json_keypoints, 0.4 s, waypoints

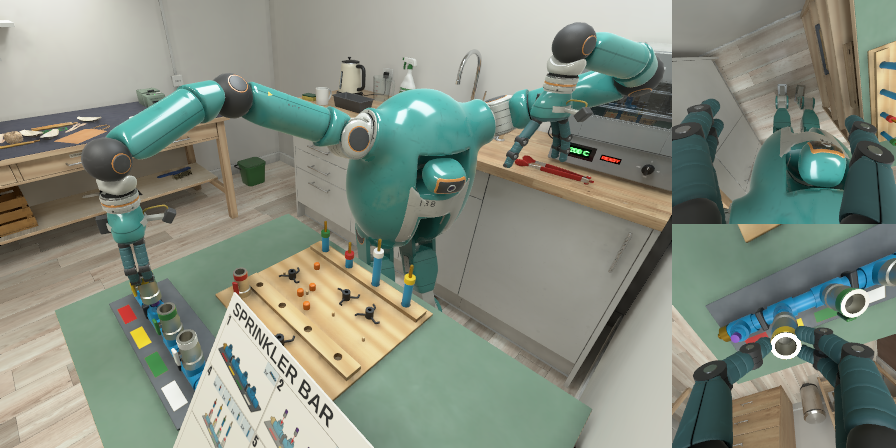R 249 -764 166, 1 -2 -100, 100 7 1, 23, tips 0 -20 145, 12 19 146, -12 20 147. L 325 98 330, 0 0 -100, 0 -100 0, 126, tips 0 75 145, 12 -74 147, -12 -74 147. Base. Camera 899 -597 635, -79 29 -53, 34 94 2
{"right": {"points": [248.0, -762.2, 286.3, 227.8, -765.7, 166.1, 270.5, -763.0, 166.5], "thumb": [0.0, -20.2, 144.9], "index": [11.5, 19.2, 146.0], "middle": [-11.5, 20.3, 146.7]}, "left": {"points": [324.8, 97.9, 450.4, 324.7, 24.6, 330.6, 324.6, 170.7, 330.2], "thumb": [0.0, 75.1, 145.4], "index": [11.5, -74.0, 146.6], "middle": [-11.5, -74.0, 146.6]}, "base": [0.0, 0.0, 0.000]}

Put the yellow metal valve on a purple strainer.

{"right": {"points": [244.0, -758.6, 271.4, 231.7, -761.4, 151.3, 260.3, -759.6, 151.7], "thumb": [0.0, -5.3, 139.0], "index": [11.5, 8.9, 142.3], "middle": [-11.5, 6.7, 141.8]}, "left": {"points": [324.8, 97.1, 449.7, 324.6, 23.8, 329.8, 324.5, 169.9, 329.5]}, "base": [-0.3, 0.2, -0.001]}
